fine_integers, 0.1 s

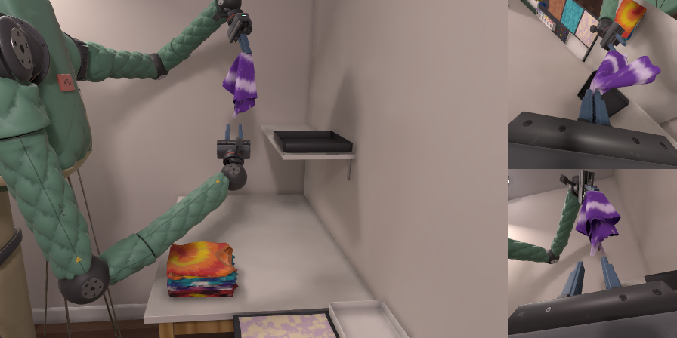R 614 222 1259, 12 78 61, 99 -15 0, 31. L 672 302 1520, 25 -47 -85, -23 82 -52, 2. Base. Camera 442 -1033 1472, 19 94 -27, 98 -19 2
61445,22236,125916,-7743,-6692,-15866,3116,67167,30165,152031,-4309,28253,-7795,236,0,0,0

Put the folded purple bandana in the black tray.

61627,22938,126860,-7760,-6690,-15858,2816,67165,30181,152033,-4297,28253,-7799,0,0,0,2
